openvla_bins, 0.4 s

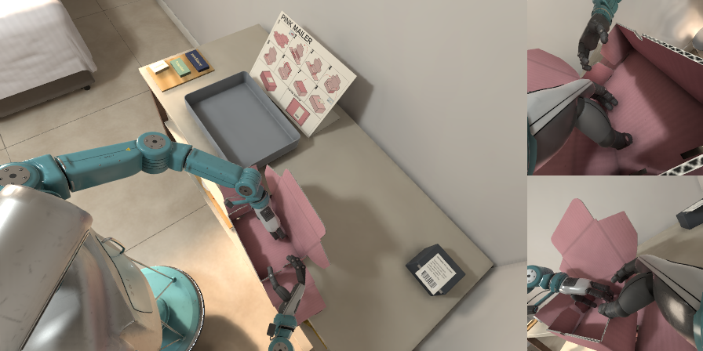R 50 275 859, -46 -72 51, 88 -42 21, 56, tips 17 17 126, 21 81 126, 5 94 126. L 24 175 982, 10 35 93, -59 -73 34, 62, tips 14 -9 124, 21 -86 125, 4 -86 125. Base. Camera 1767, 9 -45 -89

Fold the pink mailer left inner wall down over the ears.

130 126 130 130 130 126 143 127 122 128 128 132 128 128 125 127 128 128 128 128 128 128 164 128 128 128 128 128 128 128 128 128 128 128 128
